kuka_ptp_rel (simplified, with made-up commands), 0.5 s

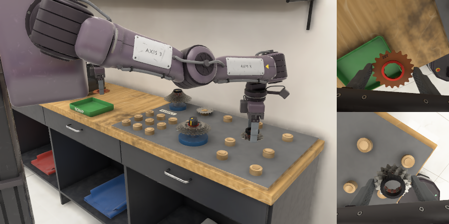R joints 66 0 -22 22 -78 -69 -60, 643 -115 913, 0 0 -100, -55 -84 0, 73. L joints 96 92 -116 73 -71 6 60, 327 645 908, 0 -1 -100, -20 -98 1, 81. Torso joints 794. Base. Camera -7 -857 1355, 39 85 -36, 90 -43 -2

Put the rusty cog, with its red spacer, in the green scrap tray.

R: PTP_REL {A1 -0.01, A2 0.04, A3 0.01, A4 -0.01, A5 0.01, A6 0.03, A7 -0.06}
R: GRIP(63.5)
L: PTP_REL {A1 -6.71, A2 -4.81, A3 -2.23, A4 -22.25, A5 4.04, A6 12.41, A7 -15.00}
L: GRIP(71.3)
